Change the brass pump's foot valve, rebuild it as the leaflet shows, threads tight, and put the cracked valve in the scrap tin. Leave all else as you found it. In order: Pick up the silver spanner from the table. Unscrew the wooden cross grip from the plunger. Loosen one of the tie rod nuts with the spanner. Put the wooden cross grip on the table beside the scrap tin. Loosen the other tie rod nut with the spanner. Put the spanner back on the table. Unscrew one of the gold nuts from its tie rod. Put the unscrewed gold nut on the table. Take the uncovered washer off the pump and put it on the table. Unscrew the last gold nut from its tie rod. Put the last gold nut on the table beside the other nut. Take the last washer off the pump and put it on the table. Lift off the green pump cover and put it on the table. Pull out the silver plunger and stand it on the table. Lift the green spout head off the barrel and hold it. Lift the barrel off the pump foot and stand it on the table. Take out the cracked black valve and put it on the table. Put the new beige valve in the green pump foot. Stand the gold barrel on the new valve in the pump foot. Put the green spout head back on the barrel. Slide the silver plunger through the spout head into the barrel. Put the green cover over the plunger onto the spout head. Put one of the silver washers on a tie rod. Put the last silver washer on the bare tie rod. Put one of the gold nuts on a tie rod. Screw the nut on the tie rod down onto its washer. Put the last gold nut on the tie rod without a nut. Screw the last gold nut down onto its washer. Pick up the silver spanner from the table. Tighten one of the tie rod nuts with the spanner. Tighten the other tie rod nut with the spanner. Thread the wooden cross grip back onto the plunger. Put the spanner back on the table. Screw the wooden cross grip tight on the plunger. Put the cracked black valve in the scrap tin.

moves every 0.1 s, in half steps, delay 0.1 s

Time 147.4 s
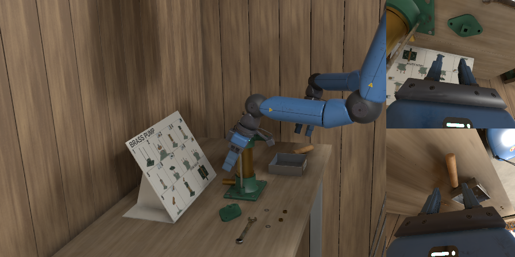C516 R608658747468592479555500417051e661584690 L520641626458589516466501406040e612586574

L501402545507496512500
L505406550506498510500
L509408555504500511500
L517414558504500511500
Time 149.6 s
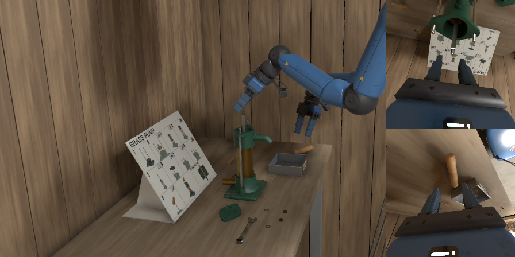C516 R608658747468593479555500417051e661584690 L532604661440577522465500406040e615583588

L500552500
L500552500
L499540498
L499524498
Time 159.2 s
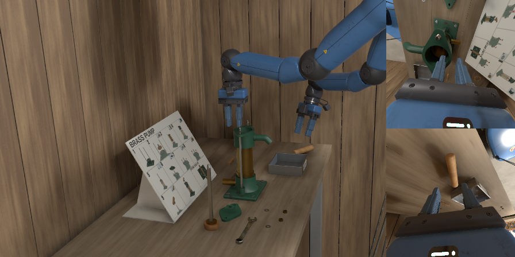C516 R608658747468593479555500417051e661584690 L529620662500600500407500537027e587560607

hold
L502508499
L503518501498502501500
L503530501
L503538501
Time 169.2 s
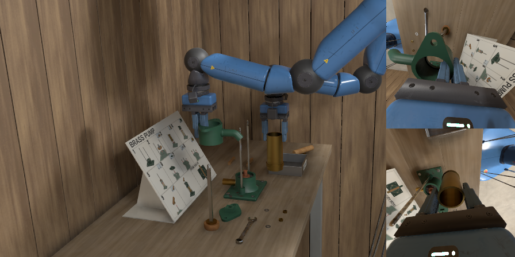C516 R567637664500600500593500464057e645585661 L499610605500600500407500537011e575564580

R570540551
R552536537
R536534524
R518534512
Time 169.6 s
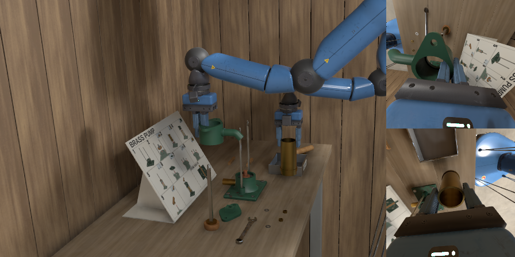C516 R580646675500600500593500464057e659589663 L500610605500600500407500537011e575564580

R506534504
R502524499
R504520499500502500525
hold
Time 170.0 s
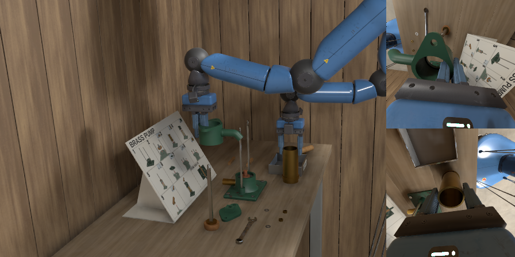C516 R582654676500600500593500464057e660589663 L499610605500600500407500537011e575564580

R504500499
hold
hold
hold
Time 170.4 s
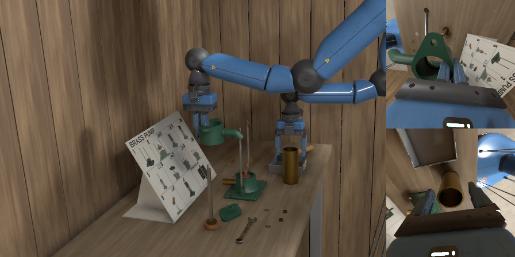C516 R582655675500600500593500463082e660589663 L500610604500600500407500537011e575564580

hold
hold
R502484499
R502470499
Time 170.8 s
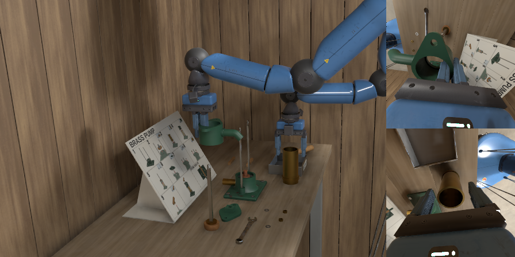C516 R582655675501600500593499463082e660589663 L500610605500600500407500537011e575564580

R502458499
R500454500501500502460
R491460495502510506460
R481470486502526510460
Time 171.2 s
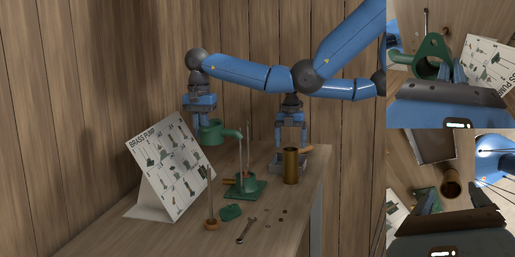C516 R581646675499600501593501462082e661589663 L500610605500600500407500537011e575564580

R462480474502548521460
R442488467504566531466
R430498461500578539500
R423506460495584545500
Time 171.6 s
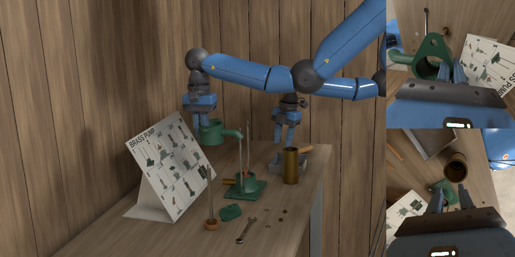C516 R571642669483598506569517429030e661589662 L500610605500600500407500537011e575564580

R422510460488582550500
R424510462485578554500
R426512467480572553500
R428512471476566553500
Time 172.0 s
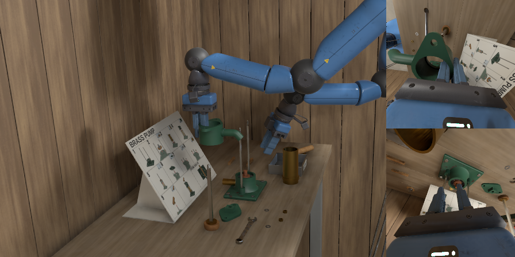C516 R554645661455587518507523403030e660589659 L500610605500600500407500537011e575564580

R432512482477554546500
R438516497481540538500
R453518506488524529500
R471518509493512516500
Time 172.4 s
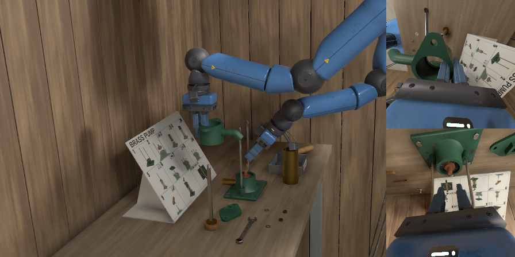C516 R539648658437574525467504406030e654587657 L500610604500600500407500537011e575564580

R489520509497504508500
R498522505
R504518500
hold
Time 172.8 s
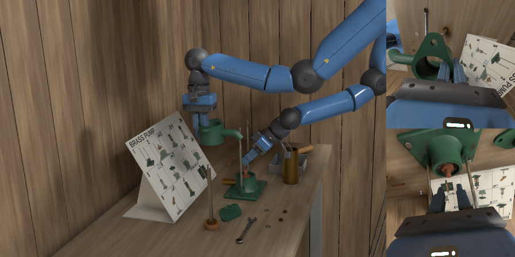C516 R536653659434571526464500407030e650586656 L500610605500600500407500537011e575564580

hold
hold
hold
R501506502500502500500
R499516503
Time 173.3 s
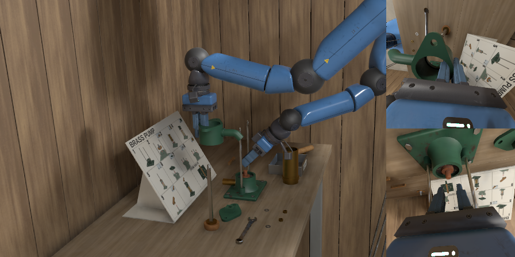C516 R536654659434571526464500407030e650586656 L500610605500600500407500537011e575564580

R498528501
R500534500
R503528501
R503518501
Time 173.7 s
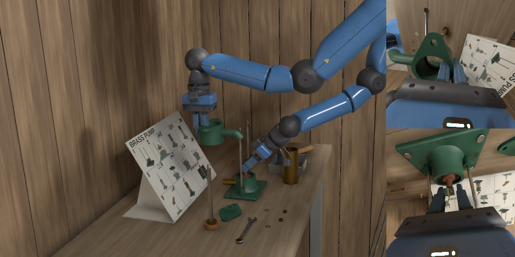C516 R536660659434571526463500407030e647585656 L500610605500600500407500537011e575564580

R502508499
hold
hold
R503498501500500500470
hold
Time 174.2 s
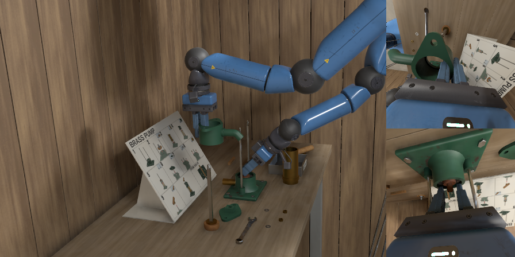C516 R536662659434571526463500407030e645585656 L500610605500600500407500537011e575564580

hold
R502498499
hold
hold
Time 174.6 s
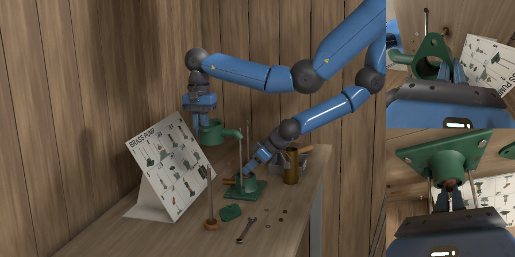C516 R536662660434571526463500407012e645585656 L500610605500600500407500537011e575564580

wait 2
R502484499
R502470499
R507462497
R517462495500500500500
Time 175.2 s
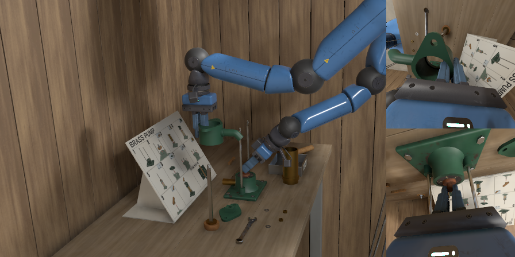C516 R536659659434571526463500407012e647585656 L499610605500600500407500537011e575564580

R536474488
R555486480
R558494479
R555498482
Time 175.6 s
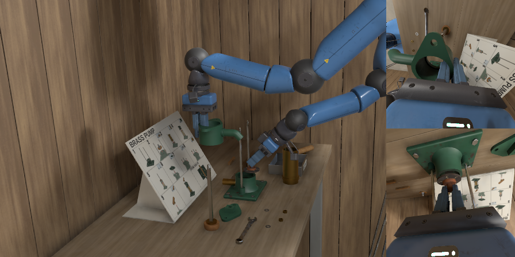C516 R543654657435571526463500407012e657588657 L499610605500600500407500537011e575564580

R559510487
R570526491
R578542497
R580552500
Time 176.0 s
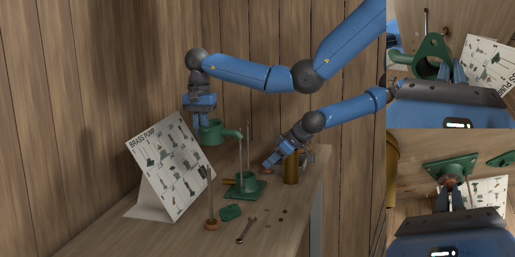C516 R557656654435571526463500407012e669590659 L500610604500600500407500537011e575564580

R565550502
R546544501
R525542498
R508538499
